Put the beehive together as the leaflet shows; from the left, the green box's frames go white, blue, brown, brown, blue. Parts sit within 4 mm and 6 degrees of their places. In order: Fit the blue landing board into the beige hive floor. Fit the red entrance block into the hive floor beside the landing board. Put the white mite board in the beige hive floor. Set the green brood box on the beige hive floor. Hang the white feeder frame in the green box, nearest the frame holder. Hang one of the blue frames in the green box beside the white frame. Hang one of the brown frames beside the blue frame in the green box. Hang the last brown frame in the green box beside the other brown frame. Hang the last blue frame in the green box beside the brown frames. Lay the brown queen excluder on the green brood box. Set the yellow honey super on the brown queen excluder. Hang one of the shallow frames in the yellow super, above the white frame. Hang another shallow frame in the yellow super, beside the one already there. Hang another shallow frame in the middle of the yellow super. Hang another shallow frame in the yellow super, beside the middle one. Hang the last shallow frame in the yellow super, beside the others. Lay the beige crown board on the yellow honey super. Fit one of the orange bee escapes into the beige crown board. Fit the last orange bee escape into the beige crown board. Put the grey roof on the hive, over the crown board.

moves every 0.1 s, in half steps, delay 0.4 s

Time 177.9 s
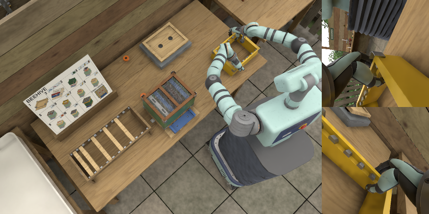C570 R616921527500600500433500574029t513519605i518560606m504561605e692859471 L619921471532591528433500574030t513482604i517439605m504440605e566861413

Rt500504500i500498500m499495500 Lt500497500i500504500m500505500
Rt500505500i500499499m499497500 Lt500496500i500504500m500501500
Rt500505500m500500499 Lt500496500i500504500
Rt500507498i500491498m500497499 Lt500496500i500502500
Rt501513495i499486496m501494497 Lt500496500i500499500
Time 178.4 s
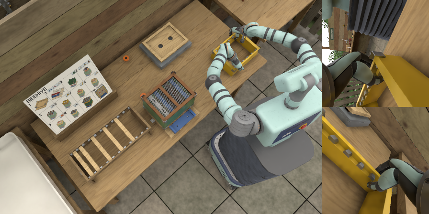C570 R616921527500600500433500574017t513525605i518554606m504554606e692859471 L619921471532591528433500575020t513478604i517445605m504446606e566861413

Rt502519492i499482494m500491497 Lt500498499i500503499m500502499
Ri499484494 Lt501491497i500508497m500505498
Rt502520492 Lt501484494i500514496m500508497
Lt502482493i500514495m500508497
R499496498 L499496498
R499480498 L499480498
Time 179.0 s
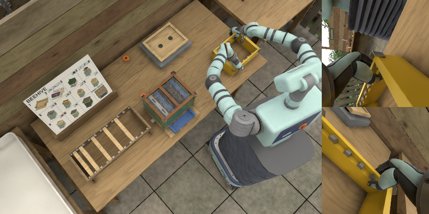C570 R616921527500600500433500574013t513527604i518552606m503553605e692859471 L619921471532591528433500575013t513473604i518448605m504447605e566861413

R501456497e512474511 L501458497
R504428492e522460514 L502430493
R509408489500502500500e528454514 L502410489500502500500
R512398485500504500500e531452510 L505400484500504500500
R517398481500506500500e533448510 L508396480500506500500
R516396480500506500500e530444509 L508396480500506500500
R518396479500504500500e525444506 L505398479499506498500
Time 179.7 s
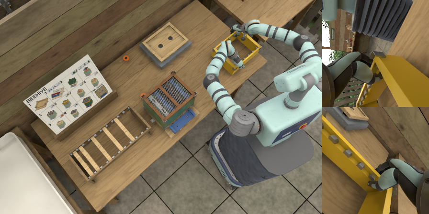C570 R617910527500600500433500575013t513527604i518552606m503553605e697852474 L619910470532591528433500575013t514473604i519448605m504447605e560854413

R518396479500504500500 L505398479499506498500
R518396479500506500500 L507396478500506500500
R516398480497506499500 L507398478500506500500
R517398481497504499500 L506398481500506500500
R516400480500504500500 L506402481498504501500
